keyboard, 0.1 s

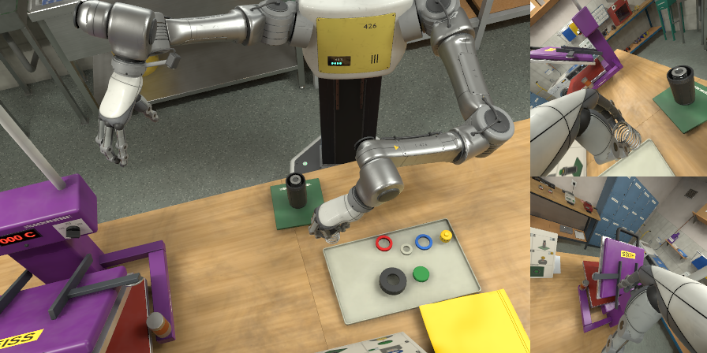R -364 817 655, 0 100 0, -54 0 -84, 104, tips 9 -10 133, 25 112 135, 7 113 135, -11 113 131. L 31 1155 591, 0 100 -1, 99 0 16, 33, tips 14 -26 134, 26 -76 135, 7 -74 135, -11 -46 60. Camera 1321, -10 83 55, 99 12 0

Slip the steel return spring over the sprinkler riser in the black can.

L> a10 r8 w19 e2 x15
